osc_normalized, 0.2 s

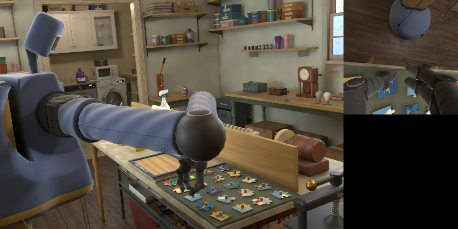R 449 -397 103, -8 29 -95, 9 95 29, 16, tips 0 -20 176, 15 19 178, -15 19 178. Base. Camera -372 -1386 656, 60 78 -20, 78 -62 -8

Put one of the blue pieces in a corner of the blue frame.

[0.038, 0.036, 0.012, -0.056, -0.024, 0.039, 0.79, 0.000, 0.000, 0.000, 0.000, 0.000, 0.000, 0.000, 0.000, 0.000, 0.000, 0.000, 0.000]
